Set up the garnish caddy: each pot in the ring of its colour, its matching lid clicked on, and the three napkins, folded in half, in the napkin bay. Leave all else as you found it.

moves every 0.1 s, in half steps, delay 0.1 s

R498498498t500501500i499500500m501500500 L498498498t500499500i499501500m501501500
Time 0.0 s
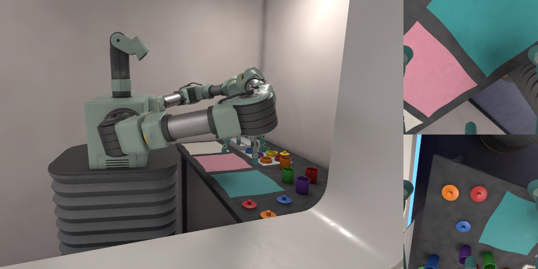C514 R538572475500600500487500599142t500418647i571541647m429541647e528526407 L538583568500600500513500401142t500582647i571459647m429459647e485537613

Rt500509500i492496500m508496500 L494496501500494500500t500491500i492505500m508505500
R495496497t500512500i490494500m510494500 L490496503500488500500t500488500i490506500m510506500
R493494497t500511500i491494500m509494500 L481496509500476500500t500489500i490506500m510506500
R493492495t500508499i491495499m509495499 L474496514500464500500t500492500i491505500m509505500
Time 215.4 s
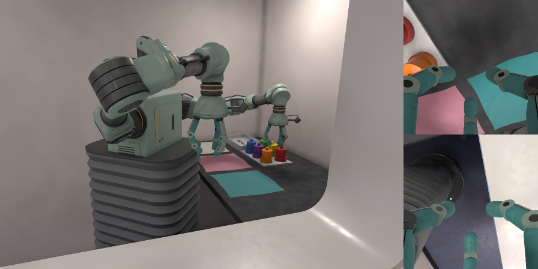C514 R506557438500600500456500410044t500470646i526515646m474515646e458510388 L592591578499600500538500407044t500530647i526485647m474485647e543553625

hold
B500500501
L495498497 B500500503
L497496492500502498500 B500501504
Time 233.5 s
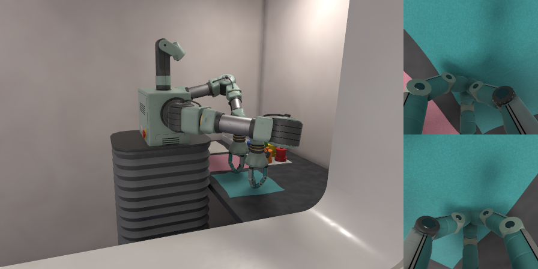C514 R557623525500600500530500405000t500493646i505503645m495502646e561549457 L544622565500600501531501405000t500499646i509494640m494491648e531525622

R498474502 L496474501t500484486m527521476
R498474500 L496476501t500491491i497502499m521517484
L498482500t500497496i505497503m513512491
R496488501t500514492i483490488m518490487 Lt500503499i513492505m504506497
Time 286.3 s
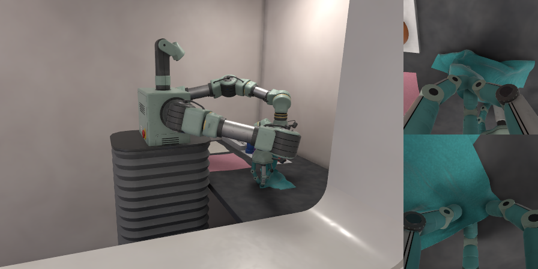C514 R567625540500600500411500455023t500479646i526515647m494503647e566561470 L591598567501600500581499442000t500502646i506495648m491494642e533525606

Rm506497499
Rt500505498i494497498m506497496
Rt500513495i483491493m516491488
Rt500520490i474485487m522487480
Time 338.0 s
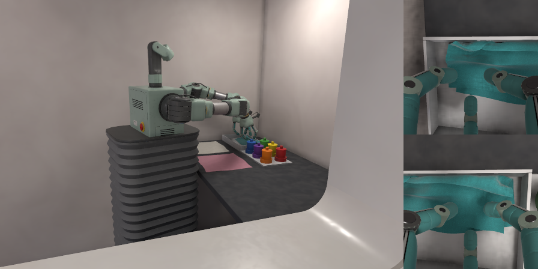C514 R579612686532591527484533407038t500473647i524513647m476513646e544551600 L570612718524595522573497432039t500527646i523486646m476486647e487539695

R495534497 L497534492498500502500
R499524494500500502500 L497522494
R497512494 L495512495
R497504496 L495504497
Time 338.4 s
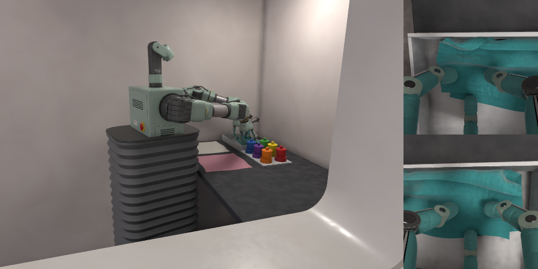C514 R578618686530591528484534407038t500473647i524513647m476513646e543556601 L570618718522595521573498432039t500527646i523486646m476486647e489544694

hold
hold
L497496496
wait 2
R499498494 L497498496
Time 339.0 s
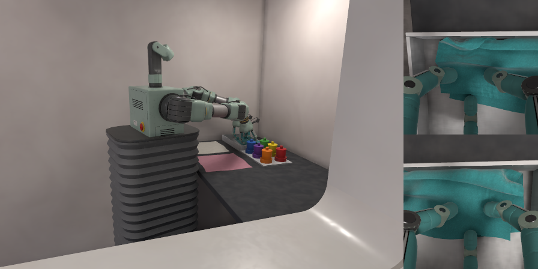C514 R578619686530591528484533407038t500473647i524513647m476513646e543556601 L570619718522595521573498432039t500527646i523486646m476486647e489544694

R499500496 L497502496
hold
R497502496 L497504496
R497500496 L498502498
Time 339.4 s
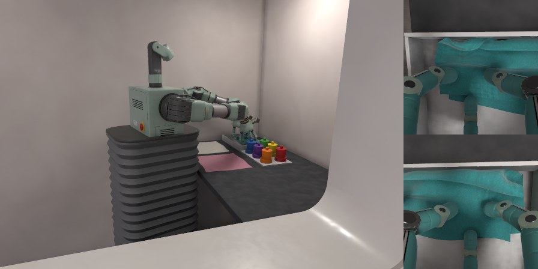C514 R579619686530591528484533407038t500473647i524513647m476513646e543557601 L570620718522595521573498432039t500527646i523486646m476486647e489545693

R499502496 L498504498
L499502496
R499500496 L499502496
R499500496 L497502496
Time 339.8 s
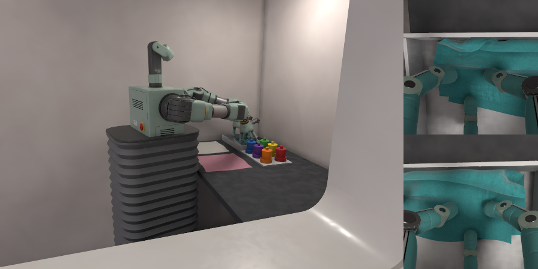C514 R579620686530591528484533407038t500473647i524513647m476513646e542557602 L570621718522595521573498432039t500527646i523486646m476486647e489546693

R499502496 L497502496
L497504496
R500500498
L498502498
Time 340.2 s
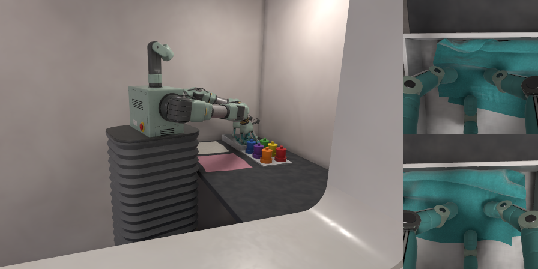C514 R579620686530591528484533407038t500473647i524513647m476513646e542558602 L570621718522595521573498432038t500527646i523486646m477487646e490547693

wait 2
Lm499500501
Rm500501501
hold
R497500496 Lm498499501
Lm498499502
hold
Lm497499502
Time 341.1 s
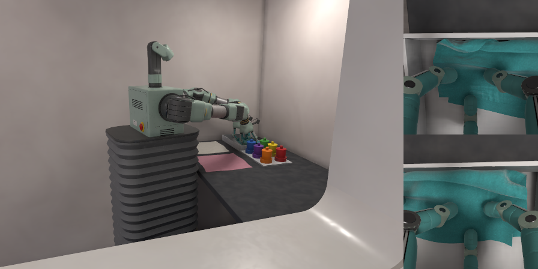C514 R579620687530591528484533407037t500473647i524513647m477513647e541558603 L570621718522595521573498432037t500527646i523486646m478487646e490547692

R497502494498500502500 L495502497500500502500
R495502493 L491502495
R491502493499500504500 L489504494499500504500
R489502494499500504500m498502501 L487504494
R487502492497500505500m497503501 L485502494499500504500m494498502
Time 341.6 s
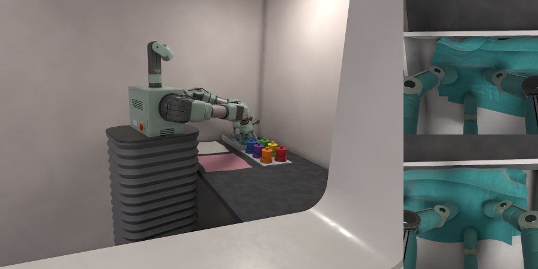C514 R579621686529592527483533407036t500473647i524513647m479512646e541558603 L570621718521596520573498432036t500527646i523486646m479488646e490547692

R487502492497498507500m495504501 L483502494497498505500m492497502
R487502492 L483502492
R487502492499498506500m494505502 L485504494m491496502
R489502494499500504500m494505502 L489504494498500502500m491495503
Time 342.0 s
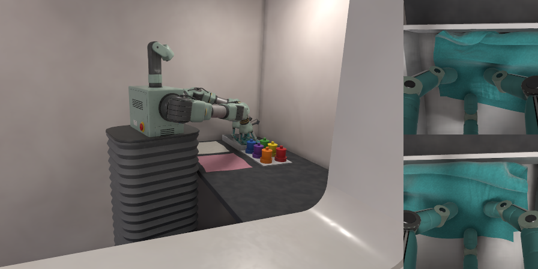C514 R577621686526593526483531406036t500473647i524513647m479512645e541558603 L568622718519596519574499433036t500527646i523486646m480488646e490546693

Rm493505503 Lm490495503
Rm492506503
Lm489495503
Rm492506503 Lm489494503
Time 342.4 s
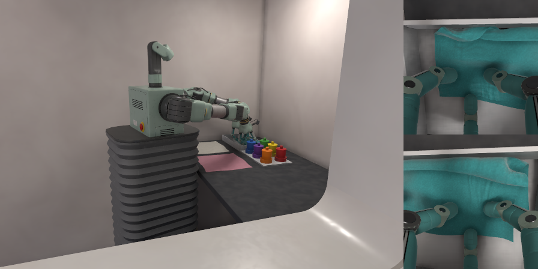C514 R576621686524594525482530406036t500473647i524513647m479512645e541558604 L567622718518597518574499432037t500527646i523486646m479488646e489546693

Rm491506503
R497502496500500498500 L495504497
R500502498501500496500m491507504 L500504498502500498500m489494503
R504502497501500494500m491507504 L502504498501500496500
R506502499501500494500m491507504 L504504499503500495500m489494503
R508502499501500494500m491506503 L506504499501500496500m490495503
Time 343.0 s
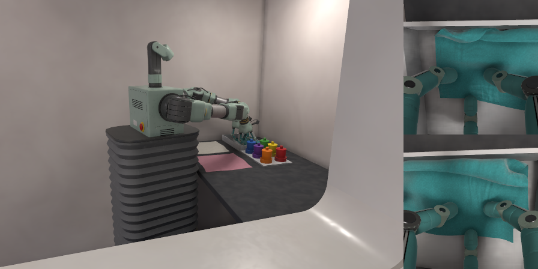C514 R576621686526593525483530406037t500473647i524513647m477513646e541557604 L568621718519596519574499432038t500527646i523486646m477486646e489546693

R508502499503500493500 L506504501501500494500m491495503
R508502499503500492500 L508504501501500494500m492496503
R510502499503502492500 L508504501503500493500
R510504501503502492500m496503502 L508504501503502493500m495498503
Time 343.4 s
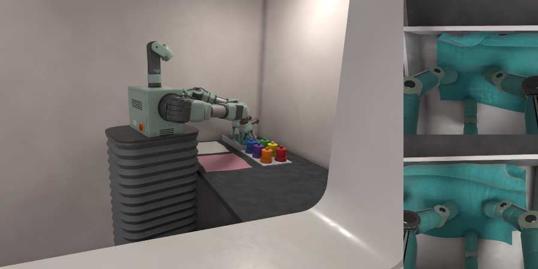C514 R578620686529592526484532407041t500473647i524513647m473516647e541557603 L569621718521596519574497433041t500527646i523486646m473484647e489547693

R510502501503502492500m498502502 L510504501503502493500m498500502
R510502501503500492500m499501501 L510504501503500493500m499501502
R510502499501500492500m500501501 L510504501503500493500m501502501
R508500499501500494500m500501501 L508504499503500493500m501502501
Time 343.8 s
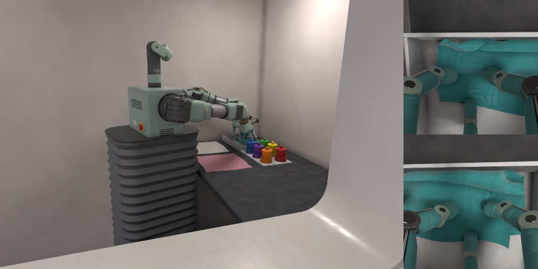C514 R579620687533591527484534407041t500473647i524513647m473516648e541557603 L571620718524595520574496432042t500527646i523486646m471483648e489546693

R506500497 Li499501500m502503500
Rm500501500 L500502498t500496499i495504498m507505497
Rm500501500 Lt500495499i493504498m508505497
Rm500501500 Lt500496499i495503498m506503497
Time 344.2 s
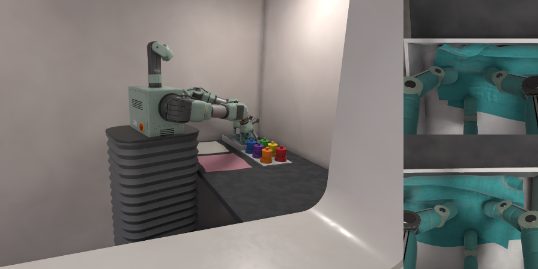C514 R580620687535590527485534407039t500473647i524513647m475515648e541557603 L572621719526594521573495432037t500526646i522487646m476486647e489547693

Rm500501500 Li498501500m502501499
Rm500501500 Lt500504501i505497502m496497501
Lm495497502
R499492496m501500500 L497490496
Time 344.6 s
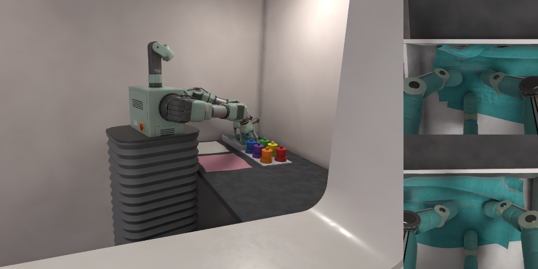C514 R581620687535590527485534407039t500473647i524513647m476514647e542557603 L572621719526594521573495432029t500523645i519489645m481489645e489546694

R499486496502500500500 L496486499500500498500
R500478498 L494478499
R496472499504500499500 L492474499
R488476500504500501500m500499500 L486478498500500502500
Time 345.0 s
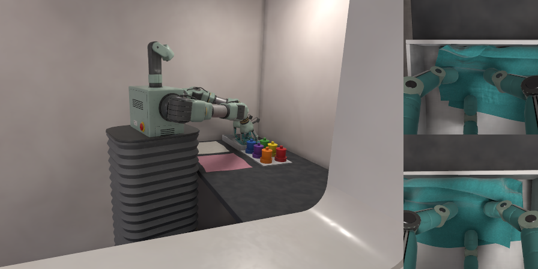C514 R581619687535589528485535407038t500473647i524513647m476514647e542557602 L572620719527594521573494432037t500527646i523487647m477486647e488545695

R480484499 L482486499501500504500
R476494500503500504500 L480494499501500506500
R478498499 L484498498
L488500498
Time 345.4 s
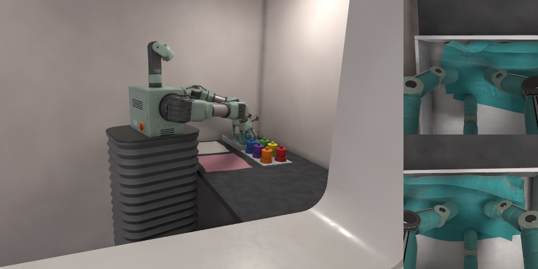C514 R579616688534589529485536408038t500473647i524513647m476514647e543555601 L570617719526594521573495432037t500527646i523487647m477486647e486543696

hold
hold
hold
R495500497 L497500494502500502500
R495504497500498502500 L497504494501500504500
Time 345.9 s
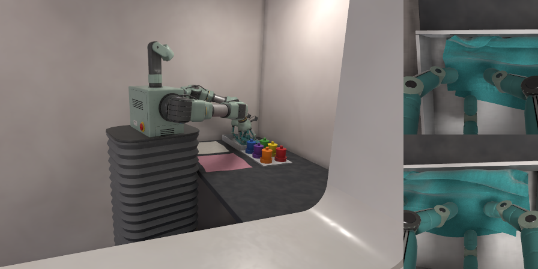C514 R577616688534589530485536408038t500473647i524513647m476513647e543555601 L569618720525595521573496432037t500527646i523487647m477486647e486543697

R492510499 L499508494
R492514499501498504500 L499512494499500506500
R492514499 L499512494
R494512499 L499508494499500506500
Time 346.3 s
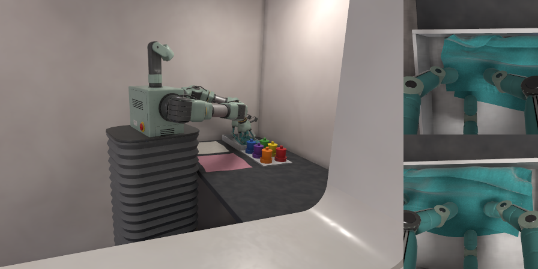C514 R576618689532590530485536408038t500473647i524513647m476513647e542556602 L569619720522595522574498432037t500527646i523487647m477486647e487544695

L497504494
hold
hold
hold
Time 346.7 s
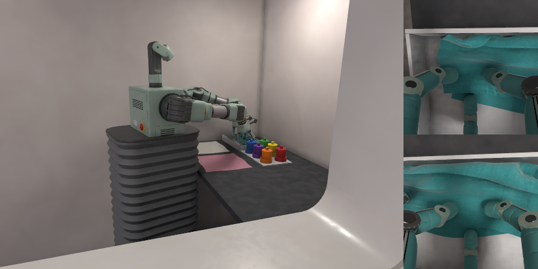C514 R576620689531590530485536408038t500473647i524513647m476513647e542558602 L569621719520596521574500432037t500527646i523487647m477486647e489546693

hold
L497498496
R499498496 L497500496
R499500496 L497500496
R499502496 L497500496
L498502498
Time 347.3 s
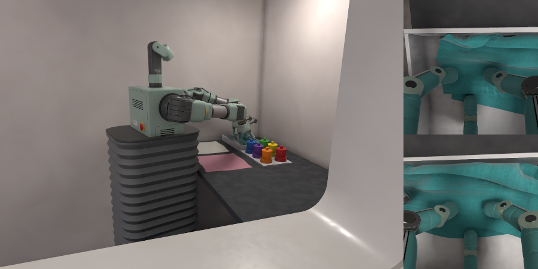C514 R576620689531590530485536408038t500473647i524513647m476513647e541558603 L569621719520596521574500432037t500527646i523487647m477486647e490546693

R499502496
hold
R500500498m500501500
hold
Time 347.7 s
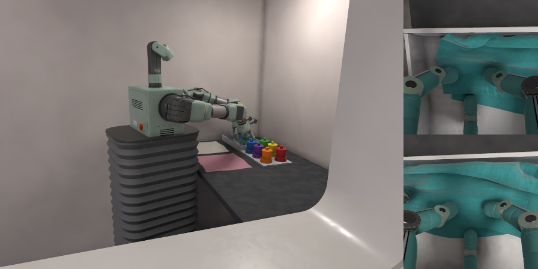C514 R576620689531590530485536408038t500473647i524513647m477513647e541558603 L569621719520596521574500432037t500527646i523487647m477486646e490547692

Rm500501500
hold
R499500496 Lm499500501
L497500496
R499500496500500500500
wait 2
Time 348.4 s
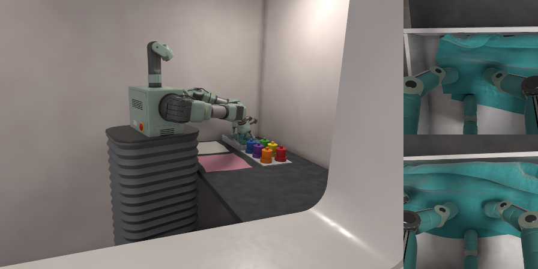C514 R576621689531590530485536408037t500473647i524513647m477513646e541558603 L569621719520596521574500432037t500527646i523487647m477486646e490547692

L498500498m498501501
Rm499501501
R499500496500500500500 L495500497
R495500495498500502500 L491502495500500500500
R493502493499500504500 L489502494498498502500m498500501
R491502493497500507500 L487502494499498504500m497500501
